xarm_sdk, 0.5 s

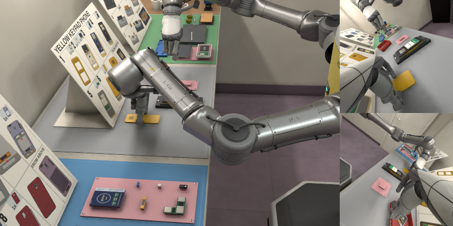R 650 -162 85, -1 0 -100, 0 100 0, 15, tips 16 29 122, 18 73 123, 7 47 80, -11 43 71. L 723 128 5, -1 0 -100, 0 100 0, 24, tips 15 -22 122, 17 -77 124, 7 -47 76, -11 -44 68. Base. Camera 467 1250 740, 13 -84 -53, -99 -13 -4
right.set_servo_cartesian([650.3, -162.1, 85.1, -180.0, -0.5, 179.9])
right.set_gripper_position(123)
right.move_thumb(16.1, 28.6, 122.0)
right.move_index(17.5, 72.9, 123.4)
right.move_middle(7.1, 46.8, 80.2)
right.move_ring(-10.7, 43.3, 71.2)
left.set_servo_cartesian([722.8, 127.8, 5.4, 180.0, -0.8, -179.8])
left.set_gripper_position(197)
left.move_thumb(14.9, -21.7, 122.4)
left.move_index(17.2, -76.9, 123.5)
left.move_middle(6.5, -47.0, 76.1)
left.move_ring(-11.0, -43.7, 67.6)
base.move(0.0, 0.0, 0.0)

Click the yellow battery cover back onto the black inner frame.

right.set_servo_cartesian([650.6, -162.1, 85.0, -180.0, -0.5, 179.9])
right.move_thumb(15.7, 28.6, 121.9)
right.move_index(17.3, 72.8, 123.3)
right.move_middle(7.1, 46.9, 79.6)
right.move_ring(-10.7, 43.5, 70.8)
left.set_servo_cartesian([723.2, 127.8, 43.2, 179.9, -0.8, -179.8])
left.set_gripper_position(76)
left.move_thumb(16.0, -30.0, 120.9)
left.move_index(18.4, -69.0, 121.2)
left.move_middle(6.5, -46.9, 73.9)
left.move_ring(-11.0, -44.7, 66.5)
base.move(0.1, 0.0, 0.0)
